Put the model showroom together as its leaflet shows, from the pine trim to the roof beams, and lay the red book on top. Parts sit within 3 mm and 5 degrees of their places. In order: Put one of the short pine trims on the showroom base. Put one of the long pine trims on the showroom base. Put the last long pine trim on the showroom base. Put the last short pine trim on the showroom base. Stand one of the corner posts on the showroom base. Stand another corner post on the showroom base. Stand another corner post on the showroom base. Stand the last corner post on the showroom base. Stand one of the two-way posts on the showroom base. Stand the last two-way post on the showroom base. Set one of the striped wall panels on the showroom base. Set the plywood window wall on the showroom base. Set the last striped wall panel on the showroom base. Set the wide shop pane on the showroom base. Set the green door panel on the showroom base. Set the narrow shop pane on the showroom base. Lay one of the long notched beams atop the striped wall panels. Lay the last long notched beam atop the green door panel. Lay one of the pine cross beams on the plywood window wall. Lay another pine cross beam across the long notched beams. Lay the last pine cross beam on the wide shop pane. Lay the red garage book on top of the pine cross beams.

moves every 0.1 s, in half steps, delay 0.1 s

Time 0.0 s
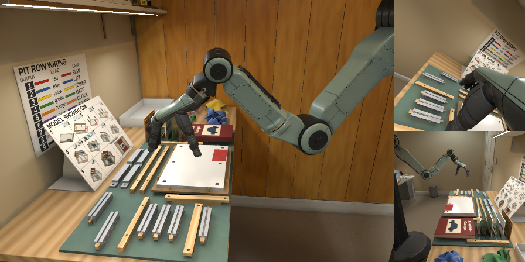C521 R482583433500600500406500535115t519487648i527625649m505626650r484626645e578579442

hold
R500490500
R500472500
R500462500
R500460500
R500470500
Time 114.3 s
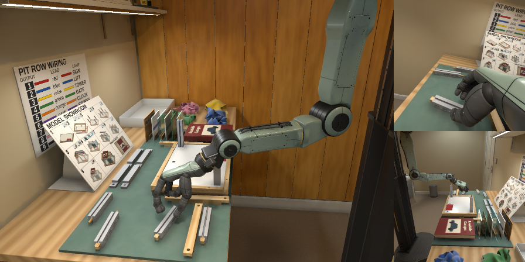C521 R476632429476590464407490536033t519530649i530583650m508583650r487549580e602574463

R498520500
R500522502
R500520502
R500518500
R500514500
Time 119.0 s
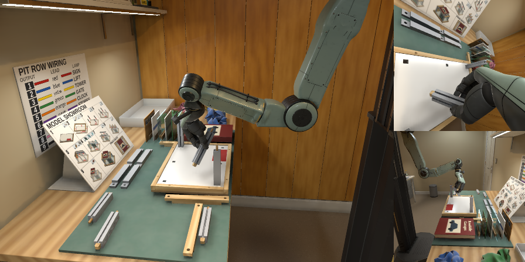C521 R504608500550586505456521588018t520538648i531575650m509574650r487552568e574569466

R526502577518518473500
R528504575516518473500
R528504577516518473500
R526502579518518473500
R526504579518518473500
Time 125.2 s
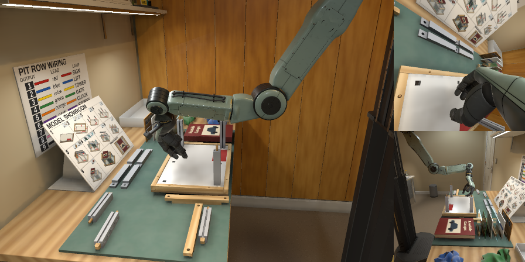C521 R478618491552585506442530576033t520530649i530582650m508582650r487548580e555560464

R446508421479480523500
R447510421479478523500
R447510421479478523500
R447510421478478526500
R446510423478478526500
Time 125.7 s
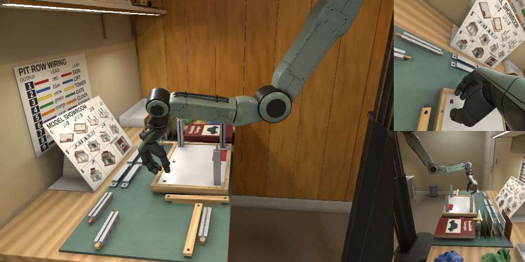C521 R462620468532595498422528556033t520530649i530582650m508582650r487548580e556561460

R448510423479478523500
R446510423479478523500
R446512423479478523500
R446510423478478526500
R446510423478480526500
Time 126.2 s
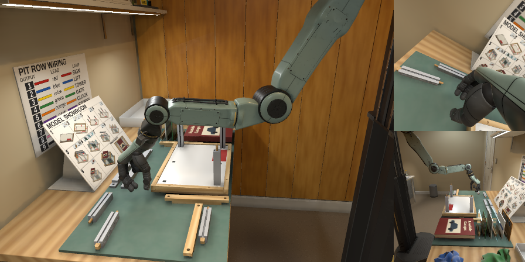C521 R447623446514598485407518532033t520530649i530582650m508582650r487548580e554560458

R448512425479480523500
R448514427479480523500
R454516438481482521500
R464520453486486516500
R477520471490492512500
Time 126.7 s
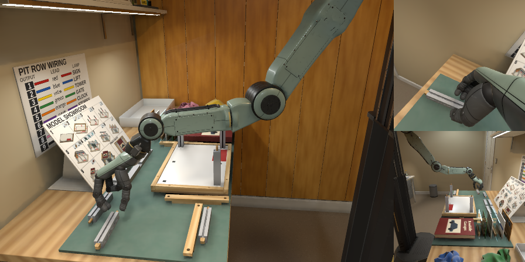C521 R433627426500595469401504512033t520530649i530582650m508582650r487548580e546555455

R490518487
R498512498
R500504500498500502500
hold
hold
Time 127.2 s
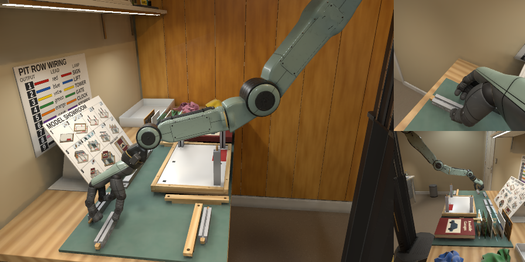C521 R431630422497594465400500509033t520530649i530582650m508582650r487548580e545554455

R498506502
R498514502
R498520502
R500520502
R500522500
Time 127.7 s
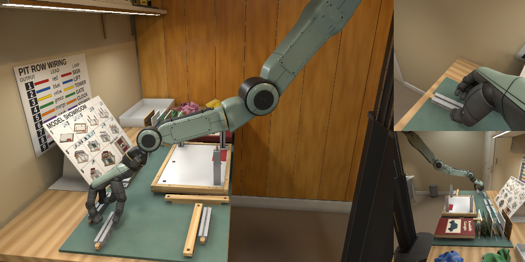C521 R431633423497594465400500509033t520530649i530582650m508582650r487548580e543552455

R500522500
R500518500
R500512500
R500508500
hold
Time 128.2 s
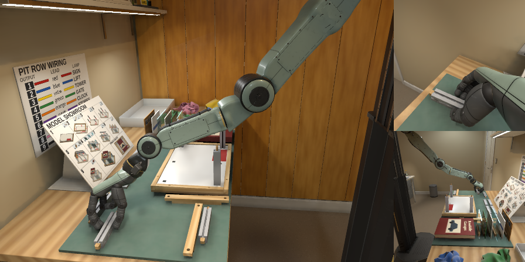C521 R430638423497594465400500509033t520530649i530582650m508582650r487548580e540550455

Rm500501500
R502502500t500502500i500498500m500498500
Rt500506500i500495500m500495500
Ri500495500
Rt500505500i500494500m500495500
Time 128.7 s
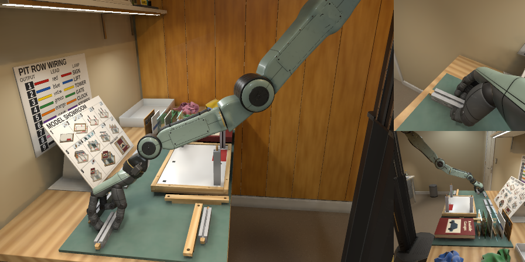C521 R430638423497594465400500509027t520533649i530579650m509579650r487548580e540550455

Rt500505500i500494500m500495500
Rt499500500i500494500m500495500
Rt500506498i500497499m499498499
Rt501517495i499493497m499494497r500501497
Rt503528490i498490495m499490495r500500496
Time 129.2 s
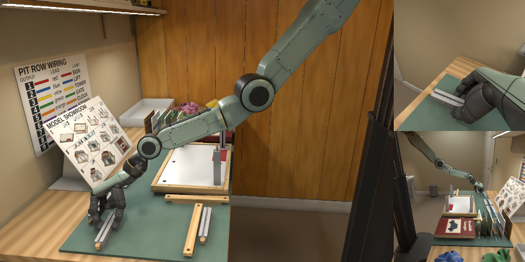C521 R430638423497594465400500509021t520535649i531574650m508575650r487548579e540550455

Rt503529490i498487495m499488495
R500500500r500500497
R500492500t503526491i498486496r500500497
R500482500t503524492i498487496m499489495r500500497
R500468500t502518494i499490497m500491497r500501497
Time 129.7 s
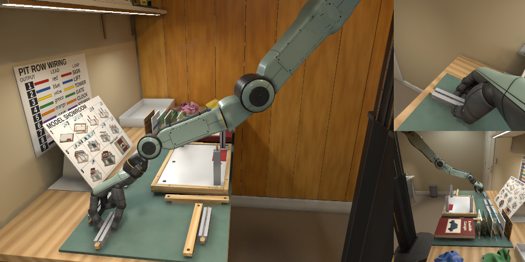C521 R431637423497594466400500509018t520538648i530575650m508575649r487549574e542551455

R500460500500500500500r500501497
R500462500r500501497
R500470500r500501497
R498484500
Rr500501498
